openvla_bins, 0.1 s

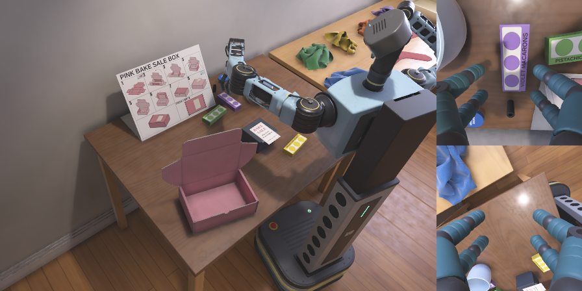R 723 -380 1494, -7 68 73, 23 73 -65, 55, tips 18 -36 131, 19 36 131, -19 36 131, -19 -35 131. L 65 -281 1628, -6 68 73, -75 45 -49, 56, tips 18 36 131, 19 -37 131, -19 -36 131, -19 36 131. Base. Camera 1093, 7 -68 -73

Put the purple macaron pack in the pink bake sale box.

128 128 128 128 128 128 128 128 128 128 128 128 128 128 128 128 128 128 128 127 132 131 128 128 128 128 128 128 128 128 128 128 128 128 128 128 128 128 128 128 128
